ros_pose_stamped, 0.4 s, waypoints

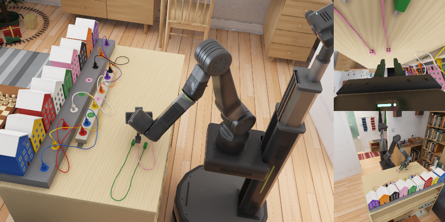R 503 60 916, 19 -74 -64, 97 25 0, 24. Base. Camera 299 1066 1962, 6 -71 -70, -99 -15 7
pose: {position: {x: 0.5031, y: 0.0605, z: 0.9161}, orientation: {x: 0.556, y: 0.716, z: -0.261, w: 0.333}}
gripper: {position: 0.0239}
base: {forward: 0.0000, left: 0.0000, turn_left: 0.000}

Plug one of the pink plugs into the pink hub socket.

pose: {position: {x: 0.5067, y: 0.0466, z: 0.8820}, orientation: {x: 0.556, y: 0.715, z: -0.261, w: 0.333}}
base: {forward: -0.0001, left: 0.0000, turn_left: 0.000}
